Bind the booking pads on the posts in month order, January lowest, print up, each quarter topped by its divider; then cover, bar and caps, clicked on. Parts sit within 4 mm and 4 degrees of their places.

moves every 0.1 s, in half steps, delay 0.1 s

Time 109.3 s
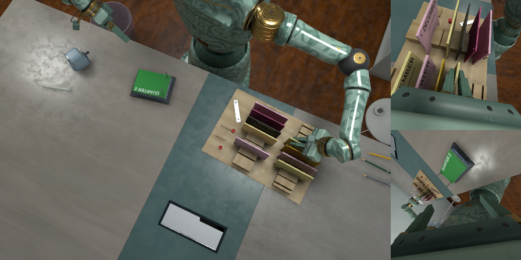C575 R427759409558577475454557568110e380745488 L585793316446579530550500587004e625739371

L500498500
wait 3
L500466500
L500432500
L500404502
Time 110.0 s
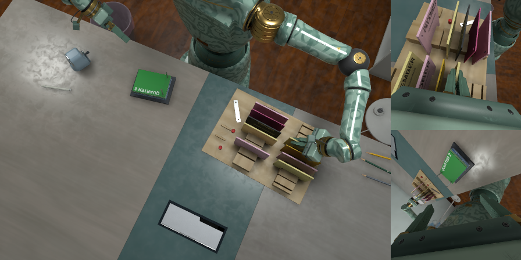C575 R427759409558577475454557568110e380745488 L585788316447579530550500587004e625738371

L495394503
L479396510506500499500
L457410519513500497500e490496481
L427440532520498494500e487502476
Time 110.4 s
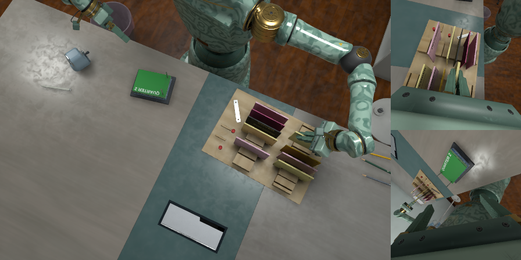C575 R427759409558577475454557568110e380745488 L582767318447579532549498587004e624736370

L405470539527498492500e484502472
L397490546530498493500e481502467
L395502545530498493500
L395508545529498492500
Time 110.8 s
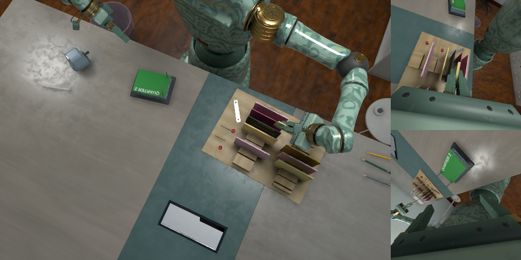C575 R427759409558577475454557568110e380745488 L559761328452573548547475585004e620736363

L395512545529498490500
L394512547531496491500
L395512545530496493500
L395512545529496492500
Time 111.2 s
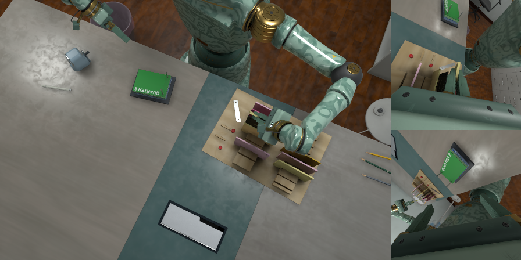C575 R427759409558577475454557568110e380745488 L540764336456566561544456579004e612736353

L395512545529496492500
L395510545529496490500e440500449
L395510545529496490500
L393510545529496492500
